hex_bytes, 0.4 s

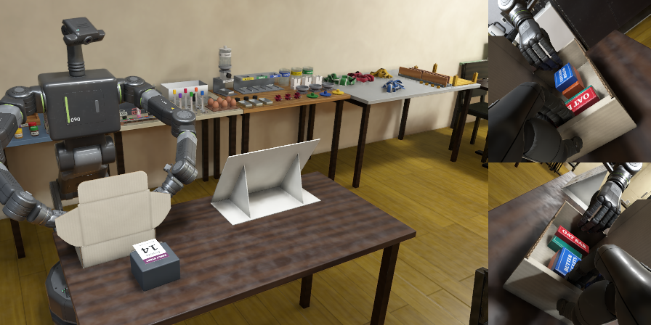R -525 822 1225, 18 98 10, 85 -21 48, 10, tips 15 34 124, 21 58 126, 4 59 125, -13 59 122, -27 62 109. L -320 821 1342, -18 98 -10, 84 20 50, 10, tips 15 -33 124, 21 -58 126, 4 -58 127, -12 -60 121, -28 -62 109. Base. Camera 885, 1 40 92, 100 -3 0

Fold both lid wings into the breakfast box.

7FF83967F7EE81483EB737FF7AA80080087F7F38008637FF8028617F38018548028017D16868108127C3B567FF8567FD7FD7787F38007917F28007AD8008047AC800800800800
